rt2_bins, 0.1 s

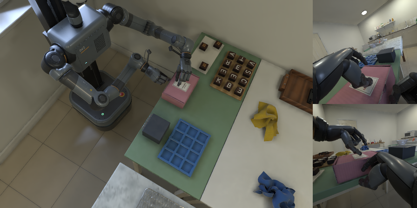R 505 199 25, 63 50 -60, 76 -53 36, 12, tips 17 26 124, 25 66 125, 6 44 75, -13 40 67. L 596 183 106, 16 -59 -79, -67 52 -53, 28, tips 17 -16 124, 26 -77 125, 6 -44 75, -13 -41 67. Base. Camera 847 -447 1197, -22 36 -91, 79 61 5

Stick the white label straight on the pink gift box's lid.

0 128 128 128 128 128 128 223 128 128 128 128 128 128 128 128 128 128 128 128 130 132 133 128 128 128 180 128 128 128 128 128 128 128 128 128 128 128 128 128 128 128
